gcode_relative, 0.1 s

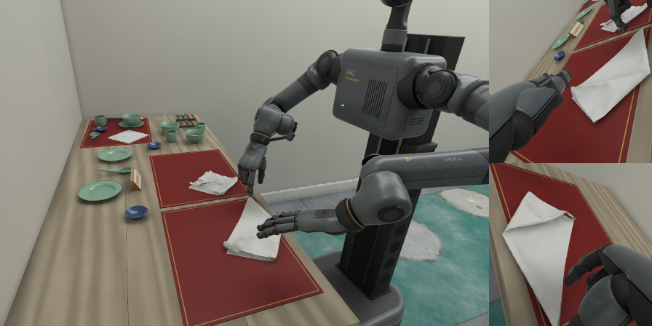R 482 -38 846, -6 -3 -100, 84 54 -7, 42, tips 17 5 124, 27 84 125, 6 44 75, -13 40 67. L 524 293 867, 8 -10 -99, -65 75 -13, 28, tips 58 -103 74, 33 -142 96, 6 -153 101, -22 -144 97. Base. Camera 889 706 1319, -40 -81 -42, -90 43 5

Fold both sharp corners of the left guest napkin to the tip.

T1 G91 G1 X0.0 Y0.0 Z0.0 A0.0 B0.0 C0.0 S40.3
T2 G91 G1 X-16.1 Y-12.8 Z-11.9 A-1.9 B-1.6 C-0.4 S28.2
